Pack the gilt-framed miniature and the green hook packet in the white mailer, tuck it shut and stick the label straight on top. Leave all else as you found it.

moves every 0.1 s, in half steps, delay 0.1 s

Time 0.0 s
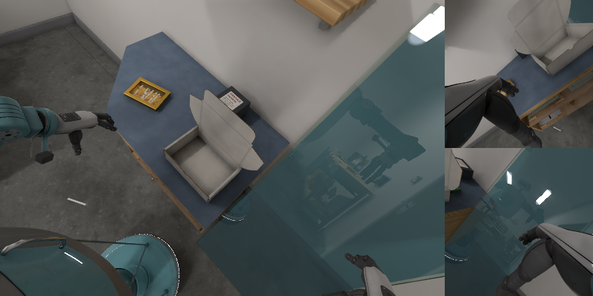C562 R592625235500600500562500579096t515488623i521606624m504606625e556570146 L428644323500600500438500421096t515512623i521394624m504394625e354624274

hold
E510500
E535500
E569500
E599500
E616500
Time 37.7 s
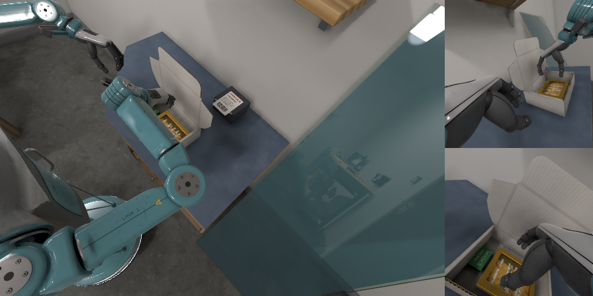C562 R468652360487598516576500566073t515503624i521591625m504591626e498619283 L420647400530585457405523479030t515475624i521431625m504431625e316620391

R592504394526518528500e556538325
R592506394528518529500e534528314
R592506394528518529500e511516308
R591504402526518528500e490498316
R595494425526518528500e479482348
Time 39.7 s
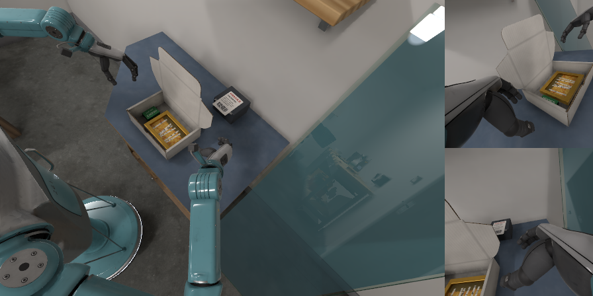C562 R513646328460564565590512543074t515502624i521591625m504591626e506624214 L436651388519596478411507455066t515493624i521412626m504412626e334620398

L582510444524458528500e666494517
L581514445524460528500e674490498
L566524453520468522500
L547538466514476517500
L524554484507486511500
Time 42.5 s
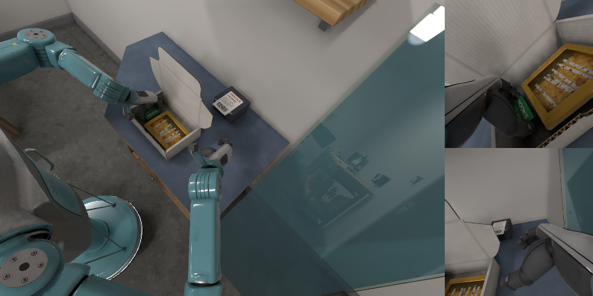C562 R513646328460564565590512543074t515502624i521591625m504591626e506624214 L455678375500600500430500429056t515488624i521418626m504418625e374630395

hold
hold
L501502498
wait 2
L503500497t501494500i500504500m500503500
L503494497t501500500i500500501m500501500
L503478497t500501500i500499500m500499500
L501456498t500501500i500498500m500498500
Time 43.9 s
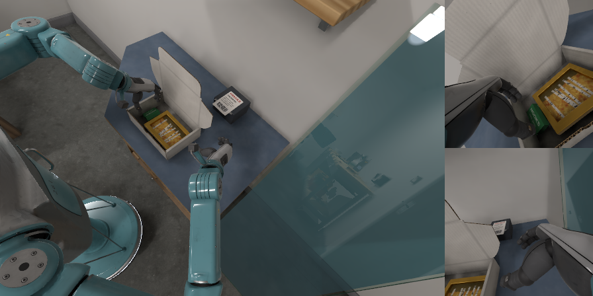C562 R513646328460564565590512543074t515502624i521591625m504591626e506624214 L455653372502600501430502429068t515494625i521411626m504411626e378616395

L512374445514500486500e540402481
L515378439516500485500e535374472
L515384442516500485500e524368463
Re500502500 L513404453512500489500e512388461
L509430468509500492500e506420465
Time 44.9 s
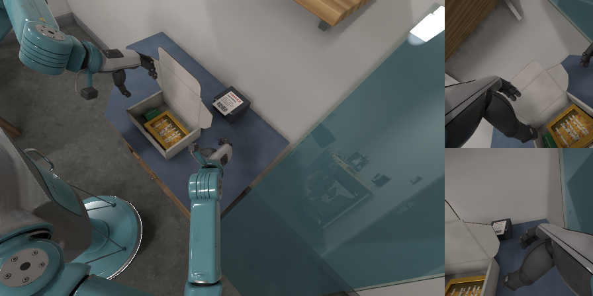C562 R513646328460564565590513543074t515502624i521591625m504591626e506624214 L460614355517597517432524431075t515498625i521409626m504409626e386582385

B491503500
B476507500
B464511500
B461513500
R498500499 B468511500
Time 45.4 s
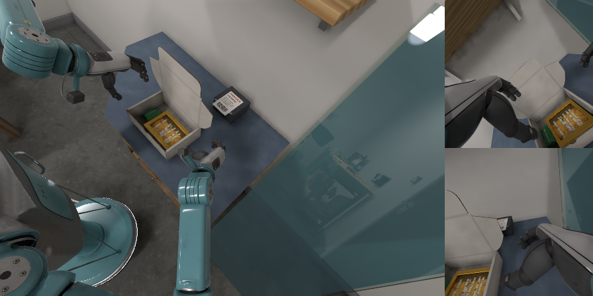C562 R503646322460564565590512543074t515502624i521591625m504591626e494624207 L449614350517597517432524431075t515498625i521409626m504409626e374582378

B482506500
hold
hold
hold
hold
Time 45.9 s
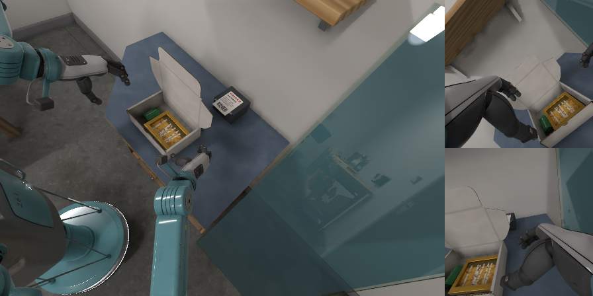C562 R497647319460564565590513543074t515502624i521591625m504591626e490624205 L444614347517597517432524431075t515498625i521409626m504409626e370582376

hold
hold
hold
Lt509495501i500495499m500498500
Lt537475498i501484496m500488500
Lt555448483i504463484m500467496
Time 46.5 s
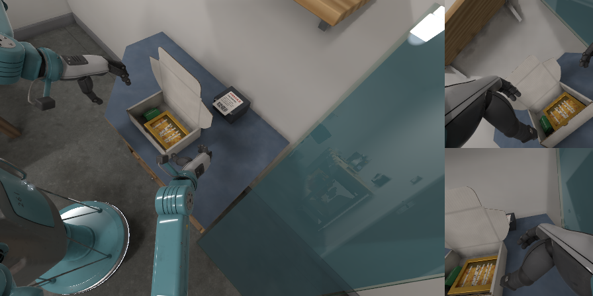C562 R497646319460564565590512543074t515502624i521591625m504591626e490624205 L443614347517597517432524431075t516497625i521408626m504409626e370582376

Lt547427464i505455474m501454488
Lt510422453i504470480m501458483
Lt486443462i502485487m501470480
Lt481469479i501493493m500485487
Lt493491493m500492492
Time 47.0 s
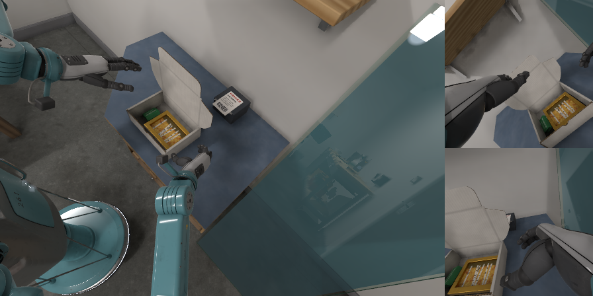C562 R497646319460564565590512543074t515502624i521591625m504591626e489624205 L443614347517597517432524431035t568408581i526362602m505355610e370582376

Lt495497499
Rt508504501i501505499m500502500
Rt535523498i501516497m500512500 Lt496499501
Rt554550484i504537485m500533496 Lt499499500
Rt548571466i504540479m500553482
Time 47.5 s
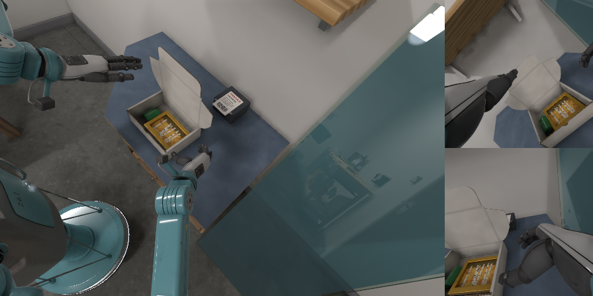C562 R497646319460564565590512543072t536513625i522602624m504598626e489624205 L443614347517597517432524431030t556397575i527356597m505347602e370582376

Rt513578453i504533478
Rt488558463m501528481
Rt482532479i501509491m501512489
Rt490512491
Rt493504498m500503497
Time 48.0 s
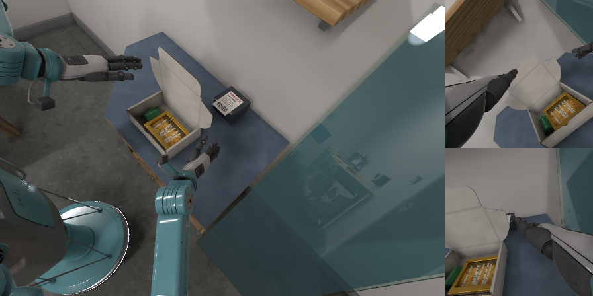C562 R497646319460564565590512543031t560601576i526642599m505652604e489624205 L443614347517597517432524431030t556396574i527356597m505347602e370582376

Rt496502500 L518500510
L546500523
L567500536
L576500543
R498500499t501500500 L573502546
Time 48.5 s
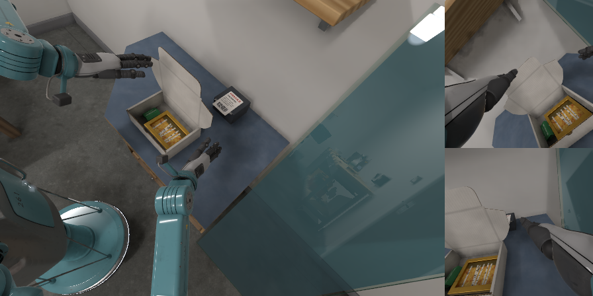C562 R497647319460564565590512542030t556604575i526643597m505653602e489624205 L452614351517597517432524431030t556396574i527356597m505347602e373583375

L566504548e522510490
L555506547e514508493
R501500498 L543506542
Rt498501500 L531506531
L520502520
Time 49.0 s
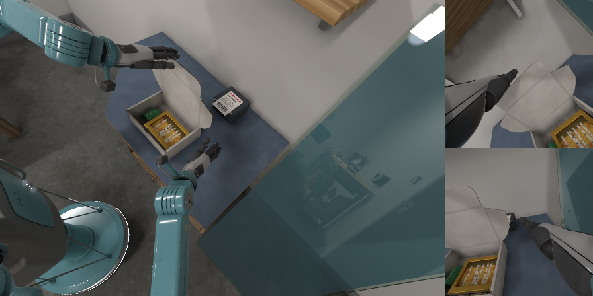C562 R497647319460564565590513543030t557603575i526643597m505653602e489624205 L468615364516597517432523431030t556396574i527356597m505347602e379587372

L511500509
Rt500500499
Rt501500500
Rt501500500 L500500500
hold
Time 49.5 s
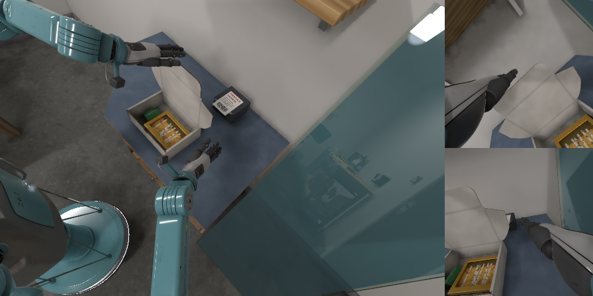C562 R497646319460564565590512543029t556604574i526643597m505653602e489624205 L470616366517597517432524431030t556396574i527356597m505347602e380587372

Rt499500500 L500510500
L498522499
Rt496501500 L495532496501500498500
Rt494502500 L492536494503500497500
Rt497501500 L489538491509500492500
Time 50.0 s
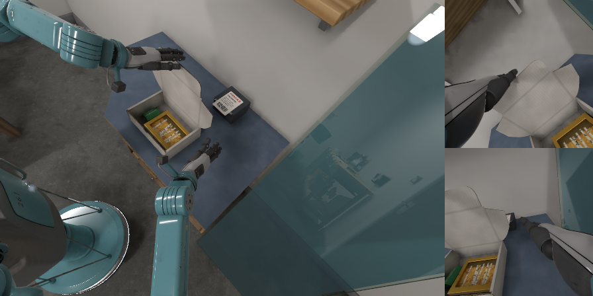C562 R497647319460564565590512543030t556604574i526643597m505653602e489624205 L470619365517597517432525431030t556396574i527356597m505347602e379589373

L486540488516500485500i500501501
L485546487522500480500i500502502e492520512
Rt503499500 L486552488525500477500e498524509
L489556488524500478500i500504505e503528505
L491558492520500483500i500504505e509532502
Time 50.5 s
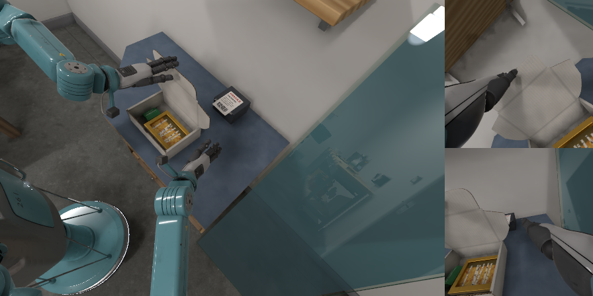C562 R497646319460564565590512543029t553605574i526643597m505653602e489624205 L467628363534588534438548438033t556396574i527353592m505344599e377594376

L492562494514500486500e510532501
R502502501 L497568497511500491500i500505507m499504505
L500572503510500495500i499507510m499506508
L504576508508498496500i499510513m499508511
L509570511507498495500m500509513
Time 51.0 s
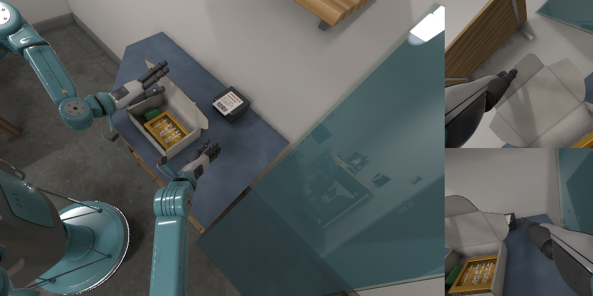C562 R496646319460564565590512543029t555604574i526643597m505653602e489624205 L466639361550571549450571450036t556396574i527350588m504341595e381604376

L511552512508500494500i500510511m500508509
L511544515509500492500i500509509m500507508e512528492
L516540519511500491500i500509509m500507507
L522538521511500491500i499507507m500504504
L523532525511500491500i499504505m500504504e505548494
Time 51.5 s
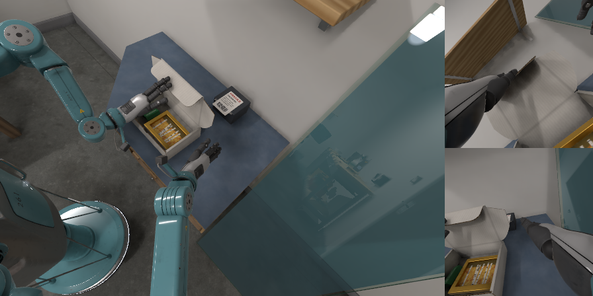C562 R497646319460564565590512543029t555604574i526643597m505653602e489624205 L470651365557560556458580457026t556396574i527361601m504350606e384613373

L519524521509500492500m500503503e497548497
L511516515505500497500i500502502m500502502e496536499
L498496499497498503500i500501501m500502502e489516507
L483478483488498511500m500501501
L469460471483500517500
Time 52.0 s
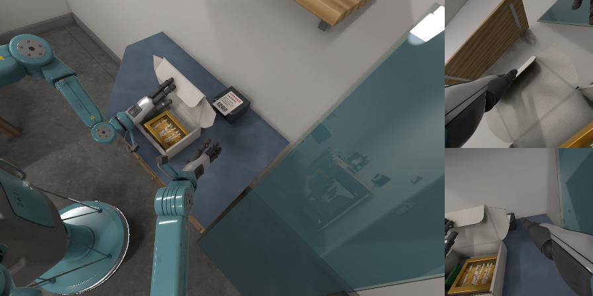C562 R497647319460564565590512543029t555604574i526643597m505653602e489624205 L472653367559554560462584462026t556396574i526361602m504350606e383620374

L461452462482500519500m501500500
L455452454482500519500i499501501m500498497e491462511
L449454449483500517500i499500500m500497496e497454503
L438462440484500515500m500497496e503462497
L429476432486500514500i500499499m500498498e508480494
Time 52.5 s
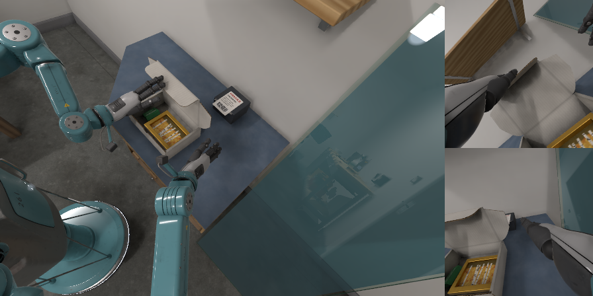C562 R497646319460564565590512543029t555604574i526643597m505653602e489624205 L460641355549572549449569449027t556396574i526361601m504348603e380609377

L431490455478498508500i501497496e492504506
L439498495464496499500i501496496e461520525
L446504533452492491500e423530548
L451508555446492486500e395536556
L453510565445492485500e375538552
